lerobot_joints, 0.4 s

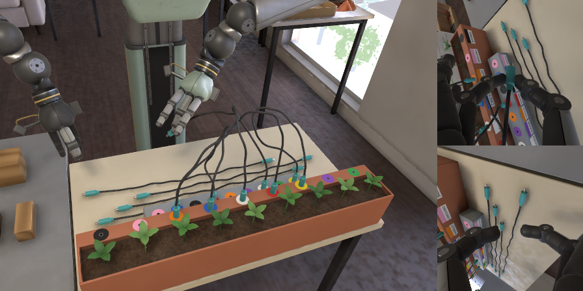R joints 69 89 -92 129 -39 -19 -75, 456 -335 111, 47 23 -85, -85 -16 -51, 24, tips 0 -22 129, 23 102 129, 0 20 130, -23 100 131. L joints 91 27 -105 118 -37 -25 131, 497 -92 186, 35 -58 -73, -66 40 -64, 7, tips 0 13 144, 23 -78 145, 0 -11 146, -23 -79 145. Torso joints 750. Base. Camera 1162 -278 711, -70 32 -64, 36 93 7
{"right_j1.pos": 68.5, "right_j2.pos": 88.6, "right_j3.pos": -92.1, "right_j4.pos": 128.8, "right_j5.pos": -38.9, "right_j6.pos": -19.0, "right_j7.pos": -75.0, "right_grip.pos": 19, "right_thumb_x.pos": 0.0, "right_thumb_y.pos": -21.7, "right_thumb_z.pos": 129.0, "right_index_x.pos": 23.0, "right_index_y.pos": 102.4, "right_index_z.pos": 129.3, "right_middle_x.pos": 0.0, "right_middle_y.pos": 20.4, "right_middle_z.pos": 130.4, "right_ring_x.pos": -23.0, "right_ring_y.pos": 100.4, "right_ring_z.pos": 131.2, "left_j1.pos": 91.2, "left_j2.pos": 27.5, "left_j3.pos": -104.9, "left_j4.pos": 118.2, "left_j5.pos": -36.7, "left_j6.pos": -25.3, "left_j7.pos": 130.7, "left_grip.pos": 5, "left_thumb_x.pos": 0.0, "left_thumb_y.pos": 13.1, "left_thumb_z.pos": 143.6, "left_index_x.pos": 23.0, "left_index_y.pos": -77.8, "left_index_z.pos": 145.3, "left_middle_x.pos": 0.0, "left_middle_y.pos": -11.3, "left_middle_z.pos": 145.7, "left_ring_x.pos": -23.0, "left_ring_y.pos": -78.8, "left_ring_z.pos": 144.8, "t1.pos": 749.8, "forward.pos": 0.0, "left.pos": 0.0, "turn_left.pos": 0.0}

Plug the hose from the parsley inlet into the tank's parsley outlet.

{"right_j1.pos": 78.8, "right_j2.pos": 72.3, "right_j3.pos": -93.1, "right_j4.pos": 118.5, "right_j5.pos": -70.4, "right_j6.pos": -13.9, "right_j7.pos": -50.3, "right_grip.pos": 19, "right_thumb_x.pos": 0.0, "right_thumb_y.pos": -21.9, "right_thumb_z.pos": 128.8, "right_index_x.pos": 23.0, "right_index_y.pos": 103.1, "right_index_z.pos": 129.0, "right_middle_x.pos": 0.0, "right_middle_y.pos": 20.3, "right_middle_z.pos": 130.6, "right_ring_x.pos": -23.0, "right_ring_y.pos": 103.5, "right_ring_z.pos": 128.1, "left_j1.pos": 99.8, "left_j2.pos": 21.8, "left_j3.pos": -109.7, "left_j4.pos": 116.6, "left_j5.pos": -46.3, "left_j6.pos": -20.4, "left_j7.pos": 121.3, "left_grip.pos": 0, "left_thumb_x.pos": 0.0, "left_thumb_y.pos": -13.2, "left_thumb_z.pos": 128.7, "left_index_x.pos": 23.0, "left_index_y.pos": -78.4, "left_index_z.pos": 144.8, "left_middle_x.pos": 0.0, "left_middle_y.pos": 29.7, "left_middle_z.pos": 116.7, "left_ring_x.pos": -23.0, "left_ring_y.pos": -78.5, "left_ring_z.pos": 144.9, "t1.pos": 748.5, "forward.pos": 0.1, "left.pos": -0.1, "turn_left.pos": 0.0}
